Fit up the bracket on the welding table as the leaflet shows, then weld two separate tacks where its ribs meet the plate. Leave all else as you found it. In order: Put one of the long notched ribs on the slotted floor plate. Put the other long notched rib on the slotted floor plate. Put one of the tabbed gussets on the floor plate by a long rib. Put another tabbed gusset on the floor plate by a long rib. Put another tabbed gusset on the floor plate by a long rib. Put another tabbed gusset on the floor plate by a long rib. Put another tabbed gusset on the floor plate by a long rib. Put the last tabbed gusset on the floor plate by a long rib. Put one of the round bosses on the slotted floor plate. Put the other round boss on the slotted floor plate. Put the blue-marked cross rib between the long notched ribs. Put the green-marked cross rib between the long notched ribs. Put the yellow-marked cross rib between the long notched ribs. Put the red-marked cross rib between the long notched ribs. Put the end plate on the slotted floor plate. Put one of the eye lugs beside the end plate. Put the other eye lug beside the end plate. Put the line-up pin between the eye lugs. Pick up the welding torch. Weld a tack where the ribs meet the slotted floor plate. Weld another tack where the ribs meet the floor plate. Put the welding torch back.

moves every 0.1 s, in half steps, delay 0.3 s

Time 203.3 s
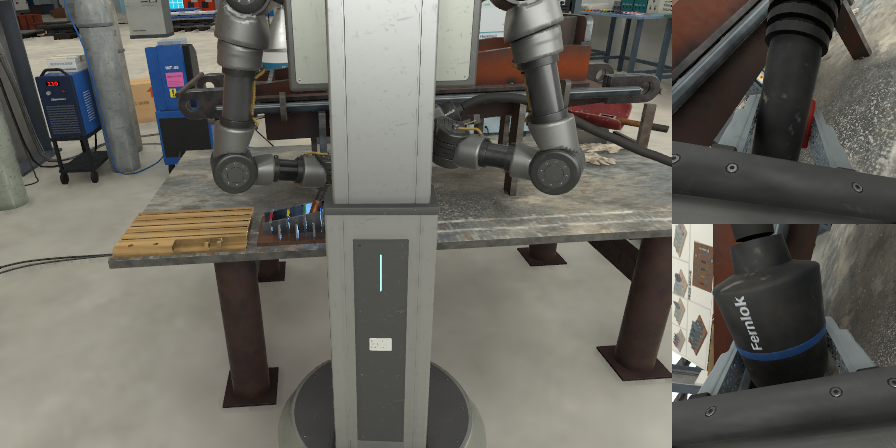C525 R565589613503510599550586490073e612589510 L536606611560508580544580460049e436592534

L499500499
hold
hold
hold
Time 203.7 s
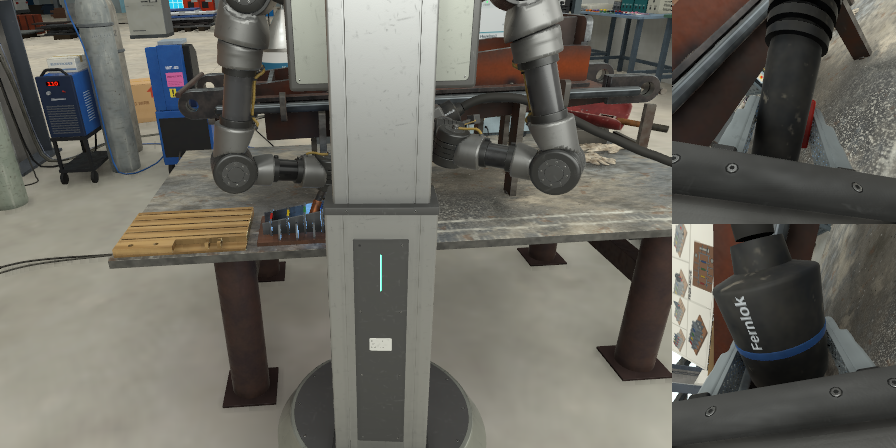C525 R565589613503510599550586490073e613589510 L536606611560508580544580460049e437592534

hold
hold
hold
hold
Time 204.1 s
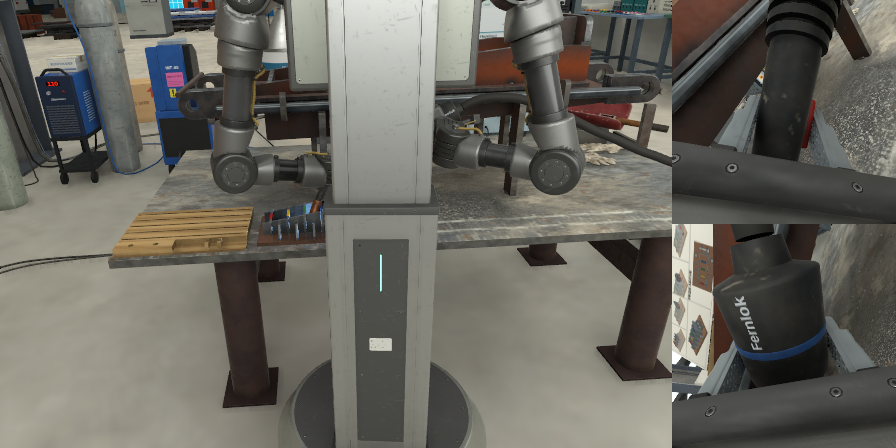C525 R565589613503510599550586490073e613589510 L536607611560508580544580460049e437592534

L499500499500500500527
hold
hold
hold
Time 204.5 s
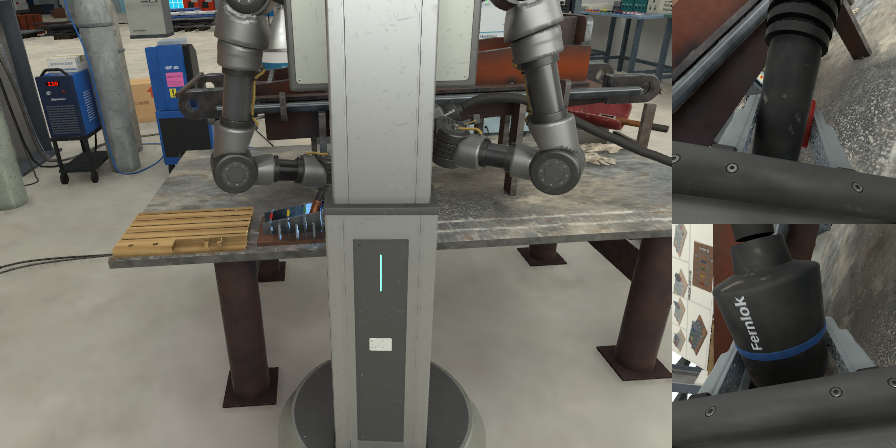C525 R565589613503510599550586490073e613589510 L536606611560508580544580460049e437592534

hold
hold
hold
hold
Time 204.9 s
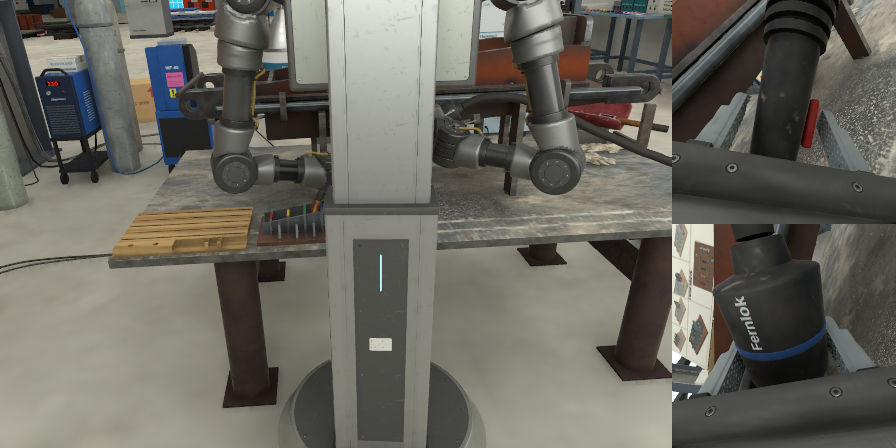C525 R565589613503510599550586490073e613589510 L536607611560508580544580460076e437592534

R499484501 L501492501
R501476504 L506484503
R507462510 L510472507e506500517
R511450514 L513460513
R510436521e500504528 L509448520
R500430523 L501442521
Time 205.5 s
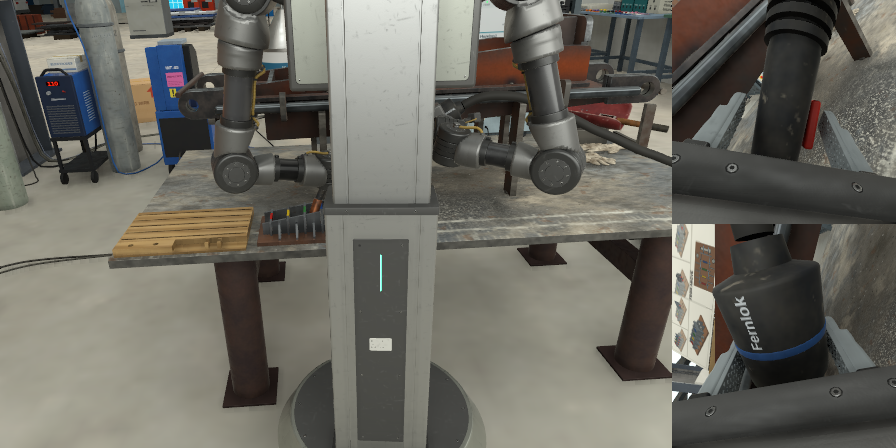C525 R566587613503510599550586490073e613589511 L537605612560508580544580460076e437592535

R473438516 L476452516
R443456506 L446470506
R424476497 L428488496
R417490490 L424502492
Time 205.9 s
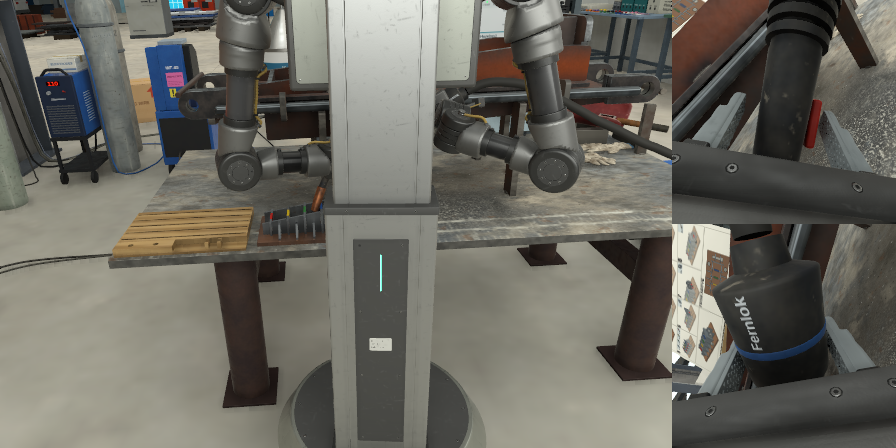C525 R568578617503511599550586489073e613589515 L539596616559508580544580459076e438592539

R421506486e438506494 L429516489
R428516485 L436524485
R435528483 L442536482e445478487
R442534479 L450544479
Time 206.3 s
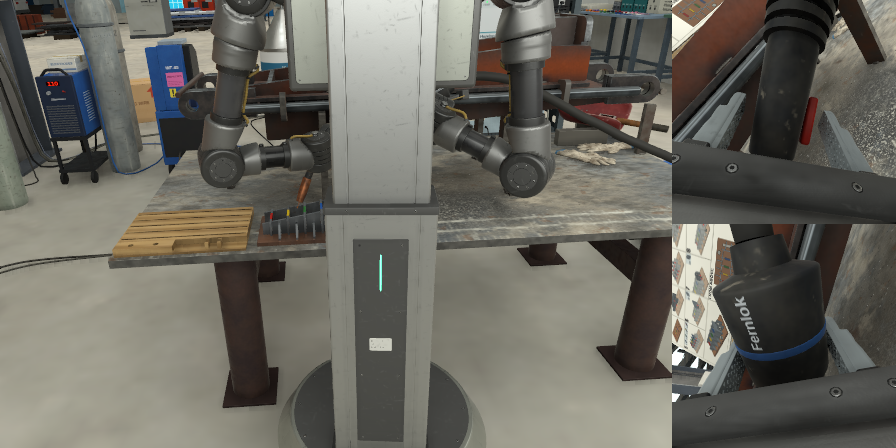C525 R556574618504510599549587490073e597593516 L527593616560508580544580459076e426589538

R453538476 L462546479
R467534479 L475542480
R479524484 L486532486
R486512489 L493520490
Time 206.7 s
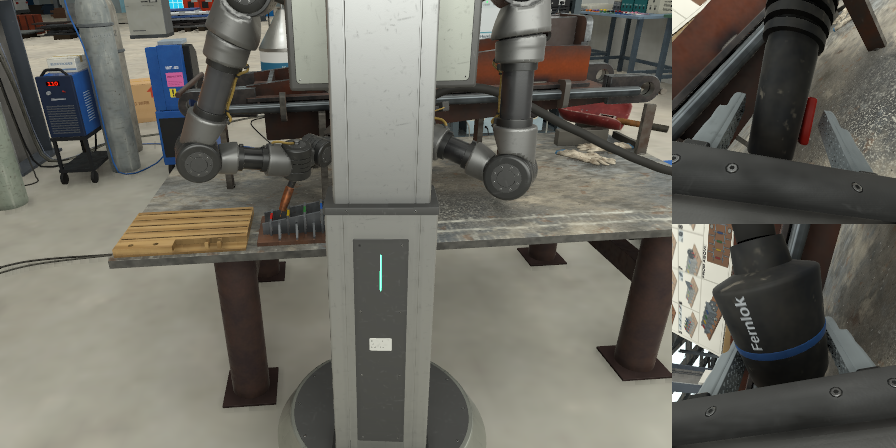C525 R544581615504510599548587490073e589593513 L515600613560508580544580459076e415585535

L496508496
hold
hold
hold
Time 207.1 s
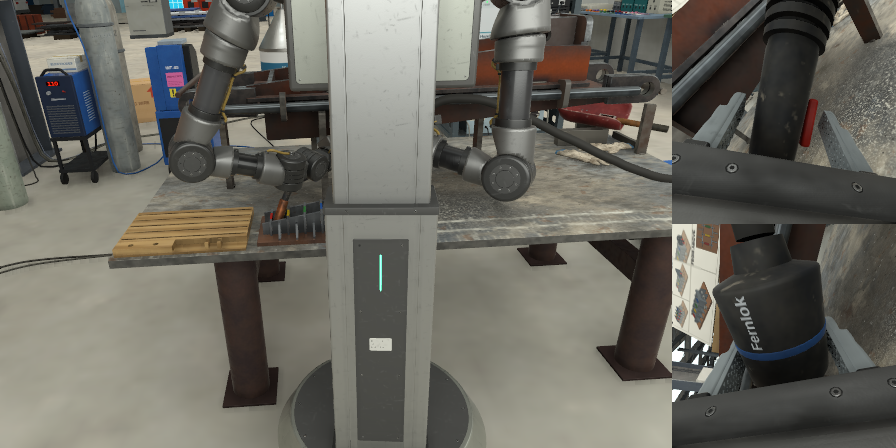C525 R540588612503510599549587490073e588593511 L511606610560508580544580460076e414584533

R493490499
hold
L500498497
hold
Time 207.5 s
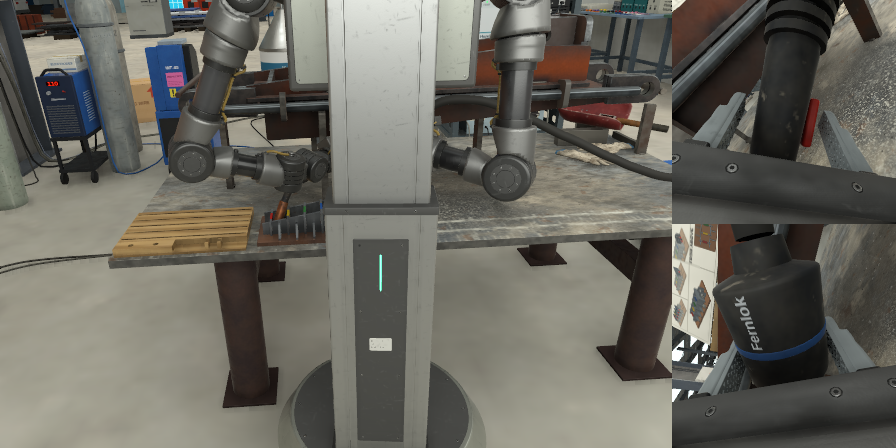C525 R540589612503510599549586490073e588593510 L511607610560508580544580460076e414584532

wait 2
R494490494 L499498496
R494490492 L500498492500500500486
R494490489 L500498492
hold
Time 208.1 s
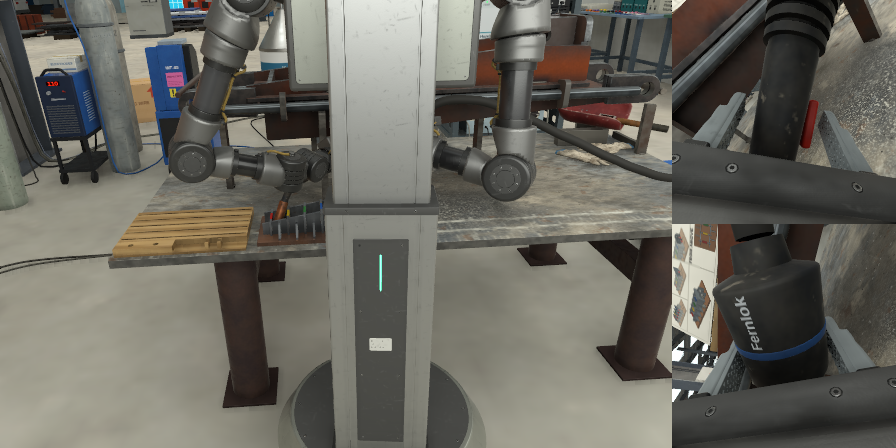C525 R540589612503510599549586490073e588593510 L511607610560508580544580460076e414584532

R494490494 L499498496
L497500497500500500482
L499500499
hold
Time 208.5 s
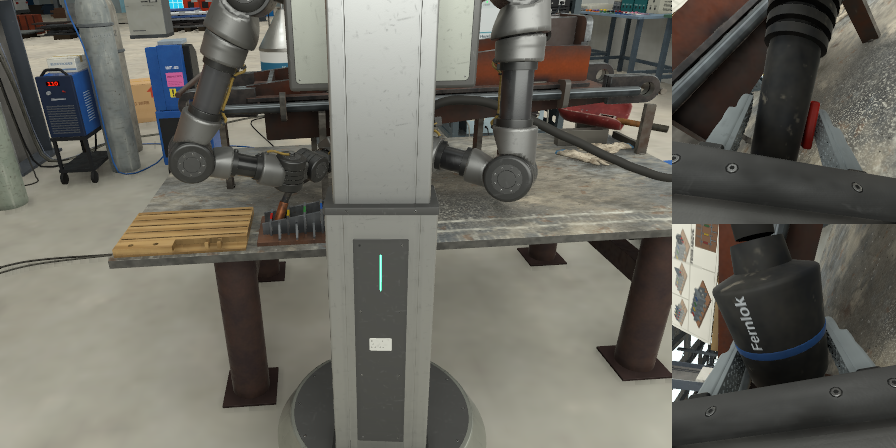C525 R541589611503510599549586490073e588593509 L512606609560508580544580459062e414584532

hold
L499500499501500501494
hold
hold
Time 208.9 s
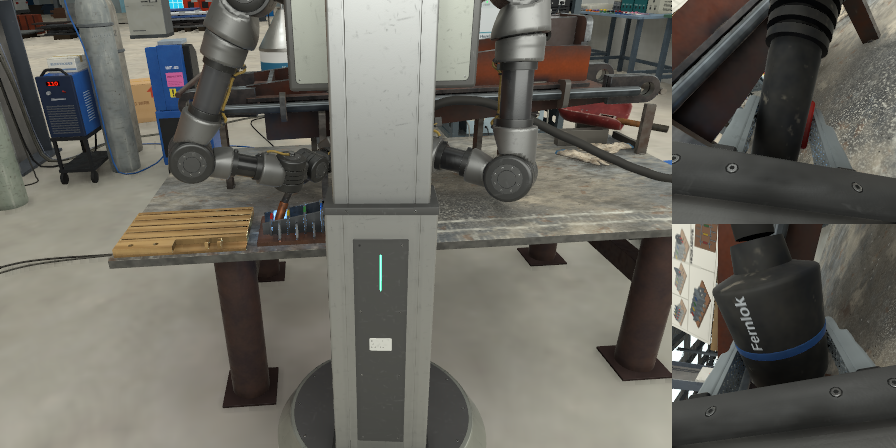C525 R541589610503510599549586490073e588593509 L512606609560508580544580459049e414584532

hold
hold
hold
hold
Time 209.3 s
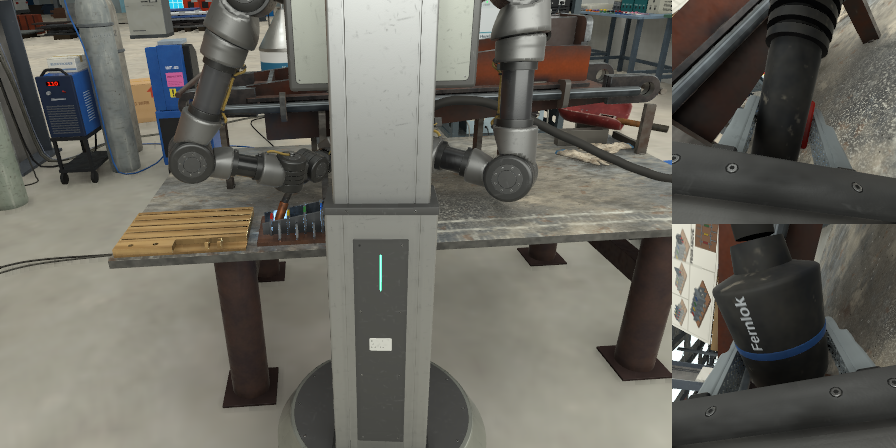C525 R541589610503510599549586490073e588593509 L511606609559508580544580460049e414584531

hold
hold
hold
hold
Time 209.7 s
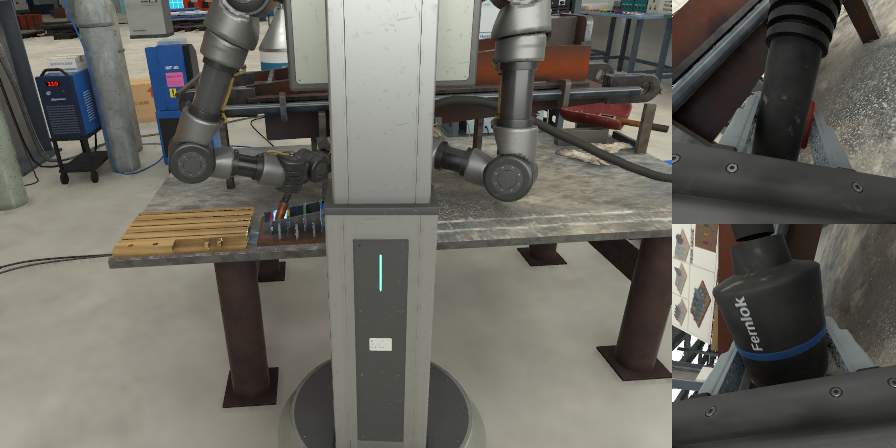C525 R541589610503510599549586490073e588593509 L511607609559508580544580460049e414584531

hold
hold
hold
L499500499500502500527
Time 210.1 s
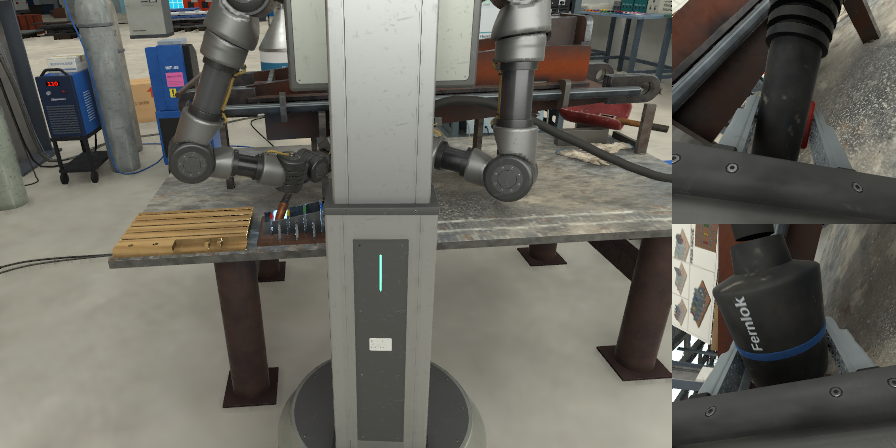C525 R541589610503510599549586490073e588593509 L511607609559508580544580460049e414584531

hold
L499500499501500501500
hold
hold
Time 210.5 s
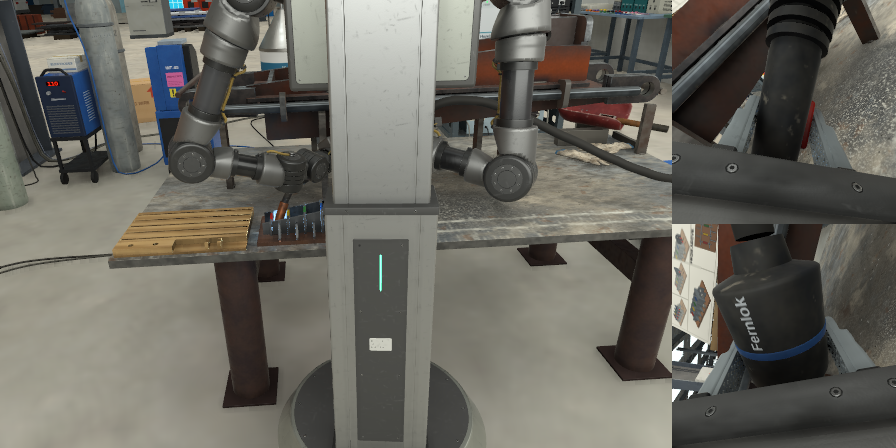C525 R541589610504510599549586490073e588593509 L512607609560508580544580459049e414584532

hold
hold
L497498497
hold
hold
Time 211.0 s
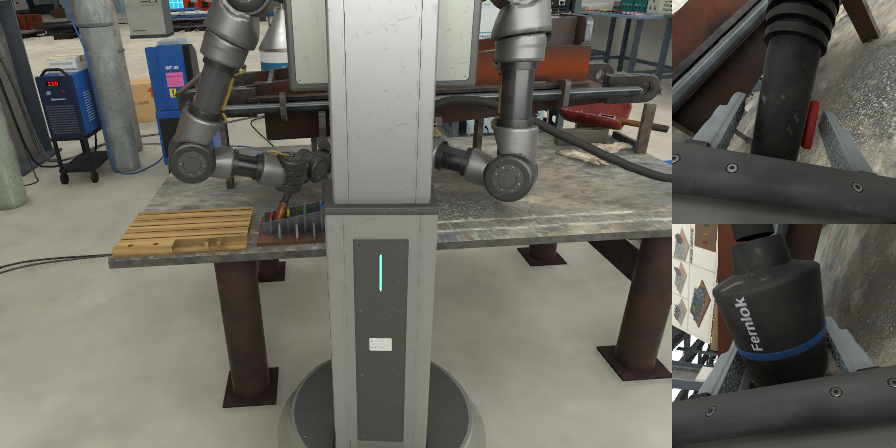C525 R541589610503510599549586490073e588593509 L512607609560508580544581460076e414584532

hold
R497482500 L496490490500500500504
R501472504 L491480483501502499500
R508454508 L489464475
R513438513 L486448472503500497500
R517418520e492504525 L484428476501498499500e476486487
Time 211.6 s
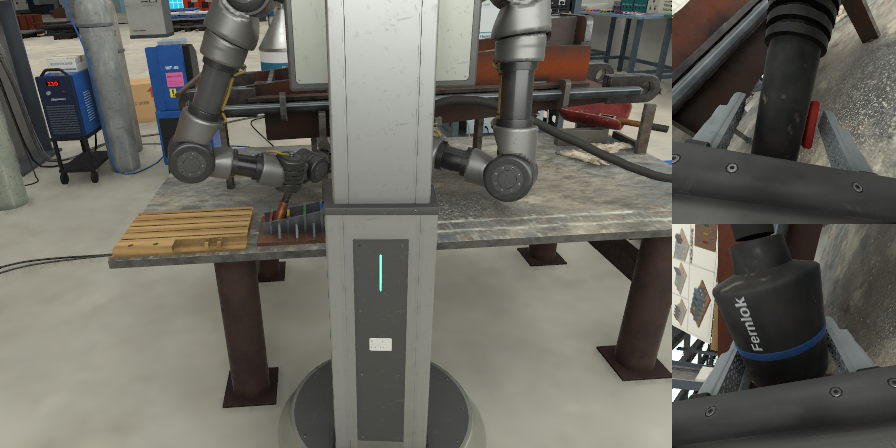C525 R541589610503510599549586490073e588593509 L511606608560508580543581460076e413584531

R524404524e484504533 L483418480500496500500e479486490
R545410523e506504531 L483440477500494500500
R569430518504500499500 L479476468499494501500
R593458511503500500500 L460518455496492504500
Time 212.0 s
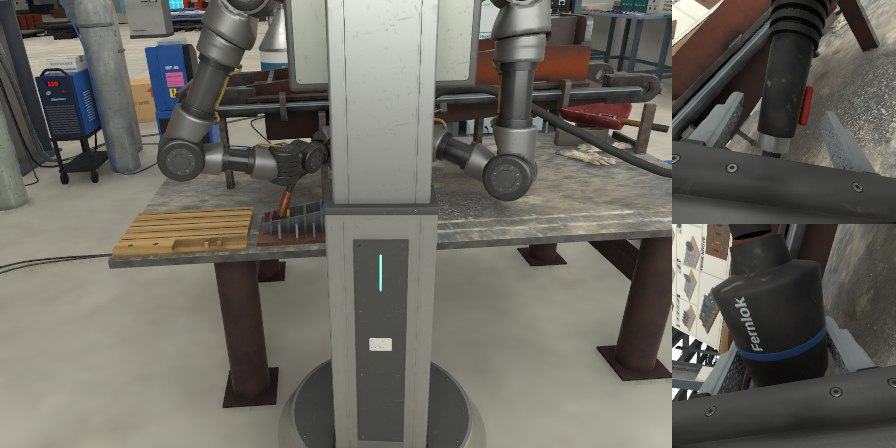C525 R544579613503511599550586489073e588593512 L509596603560506580544581460080e409581528

R607484506504500501500 L442552445493492507500
R610502503501500501500 L435572441489494511500
R612506504500498503500e658456511 L439574442486496514500
R610510508499500504500e663442515 L450570451483496517500
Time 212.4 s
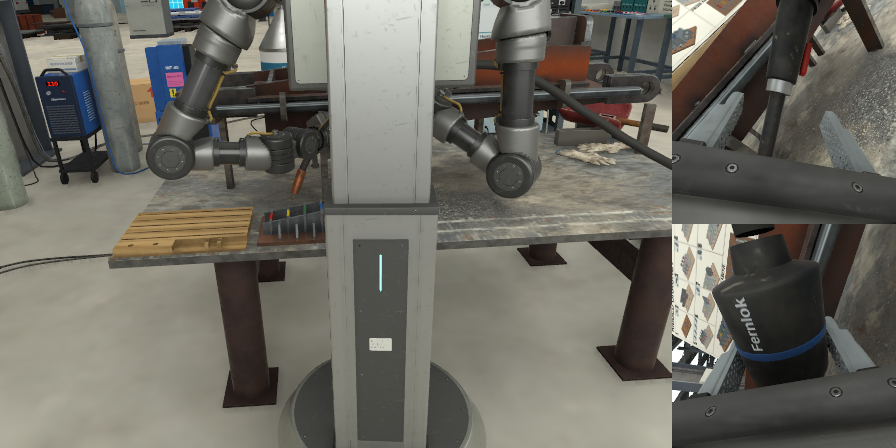C525 R558567618502511599549587490073e595593517 L504590597556509582544580461080e405578522

R612514510499500504500e660424515 L463558458483498517500
R609522510497500503500e643412507 L479538470483500517500
R607530508499502504500e629404504 L487522479482500516500
R599540508499502504500 L494510486482500516500
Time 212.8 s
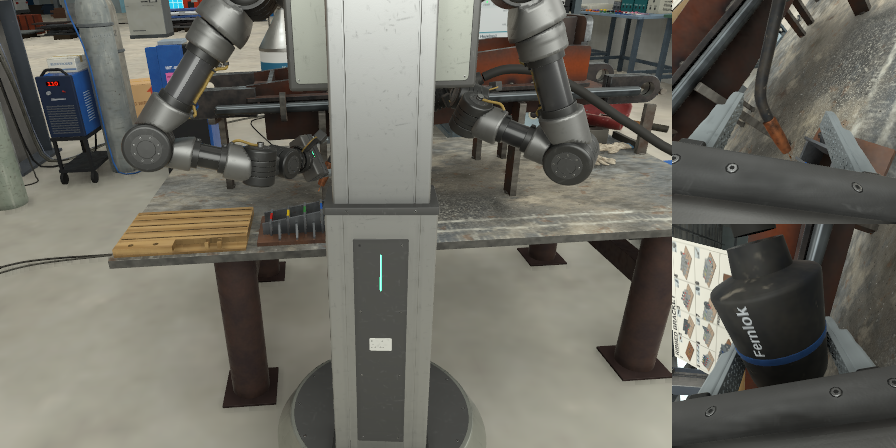C525 R580569619501511599544589490073e627584519 L491605586552522583538580454080e398571514

R596548508497502506500 L496508490484500516500
R592556510493502504500 L494508494484500516500
R585558508490504504500 L494508497484500516500
R552536504493504501500 L499504499490500510500e514504477
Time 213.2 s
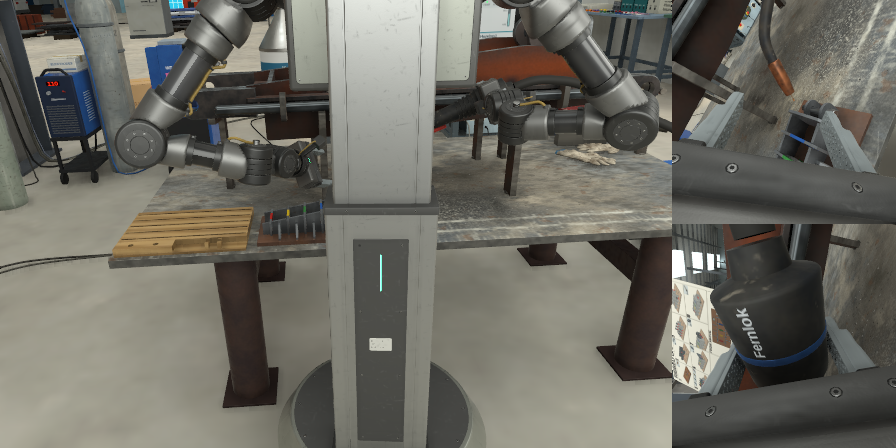C525 R602577621501513599538591488073e653565520 L489610581548538579529578444080e396569512

Le518498450
R497490497 Le524492434
Le527492431
L496498499e532492431
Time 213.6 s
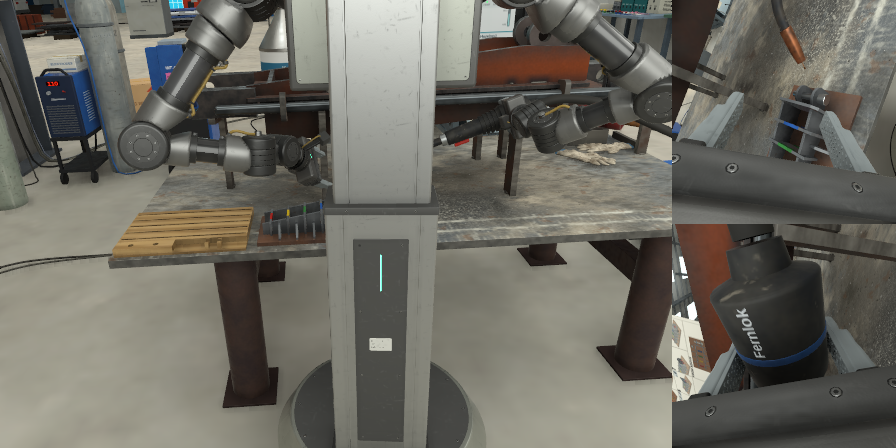C525 R619589623502519598535592481073e664553520 L488612581544550574521575437080e398570510

Le538492433
Le545492435
Le549492436
Le556494438
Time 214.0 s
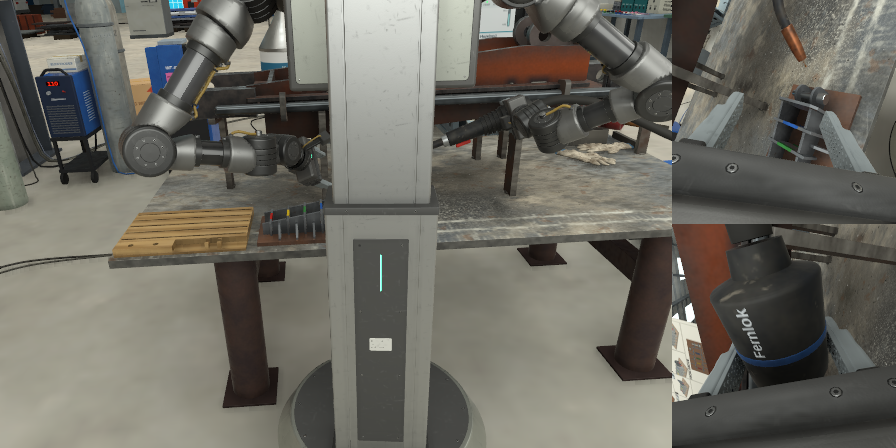C525 R619589623502520598535592481073e664553520 L488612581544551574521575437080e404569496

Le562494443
Le566496448
Le571496452
Le576496457
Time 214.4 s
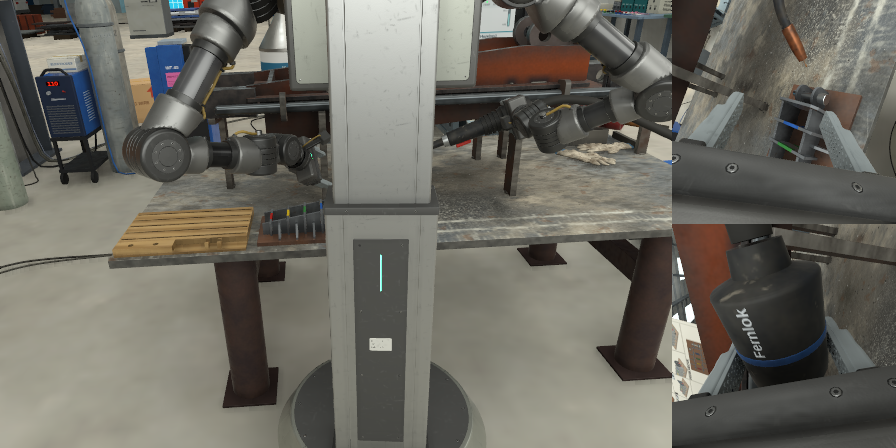C525 R619589623502520598535592481073e664553521 L488612581544551574521575437080e414567483

R497494500501500501500 L499500499499500501530e578498465
R520524506490504501500 L496504501494502506500e558504484
R547558513479506501500 L494508503487502510500
R557576520467510499500 L492510508483500514500
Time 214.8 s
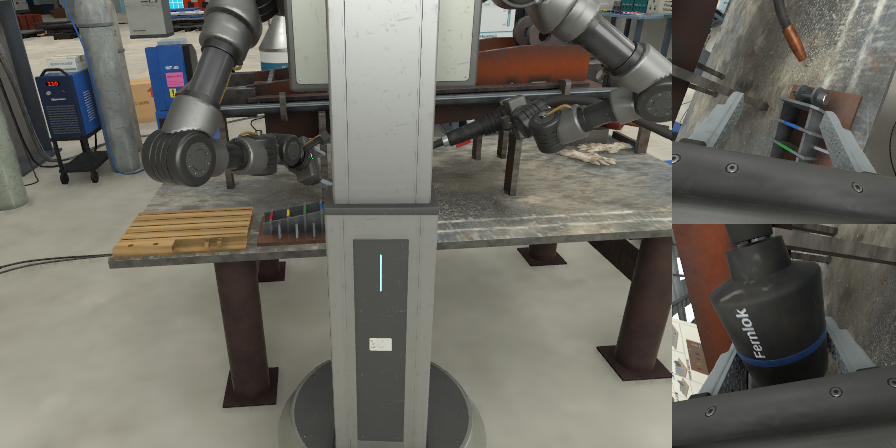C525 R619589623502520598535592481073e664553521 L488612581544551574521575437080e428567473

R547572521460512497500 L492512514482500516500
R531560517456514496500 L490512518483500517500
R518548513455514494500 L487512521483500517500
R508536508456514493500 L486512525483500517500
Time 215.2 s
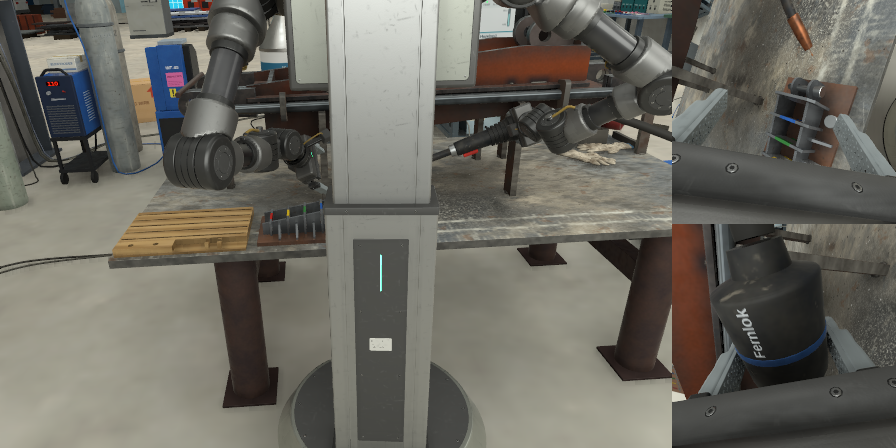C525 R627600625506533594533588467073e666550523 L487613582541559570516571431110e437568472

R504528507458514494500 L484514530484500516500
R503520503462512493500e499488558 L484514530486500514500
R503512500466508489500e490498558 L483514528487498513500
R500508497467506487500e480516557 L484512527486498511500
